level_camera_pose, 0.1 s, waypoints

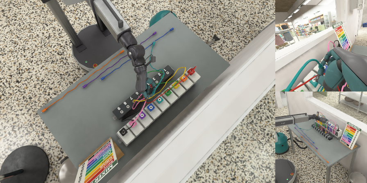R 101 732 195, 69 61 -39, -47 -4 -88, 0, tips 17 36 104, 19 59 104, 7 33 70, -8 29 64, -17 32 56. Base. Camera 948, 2 96 27, 100 -2 0
R525683299569561461453496412000t500500500i500500500m500500500r500500500l500500500 B500500500

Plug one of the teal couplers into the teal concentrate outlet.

R527690298570561462452500412000t504515489i503485491r500500499l500500501
